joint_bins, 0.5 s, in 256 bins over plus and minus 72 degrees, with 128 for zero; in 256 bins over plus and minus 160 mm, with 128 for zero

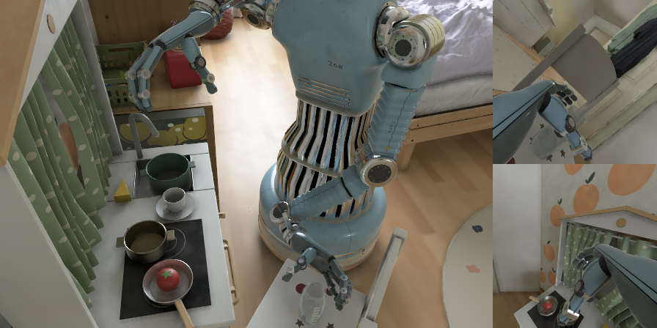R joints -4 134 51 141 59 -61 135, 567 -95 615, 22 46 -86, 95 -30 8, 108, tips 16 23 126, 25 155 127, 7 155 127, -11 156 122, -28 156 103. L joints 29 7 -48 57 105 103 32, 500 196 161, 100 9 -3, 9 -99 -6, 108, tips 17 -24 127, 25 -156 127, 6 -156 127, -11 -156 122, -27 -153 106. Torso joints 96. Camera 984 345 961, -62 -44 -65, -58 82 0

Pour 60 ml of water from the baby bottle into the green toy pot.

128 128 128 128 128 128 128 255 128 128 128 128 128 128 128 128 128 128 128 128 128 128 128 111 138 133 184 111 129 90 255 128 128 128 128 128 128 128 128 128 128 128 128 128 128 128 128
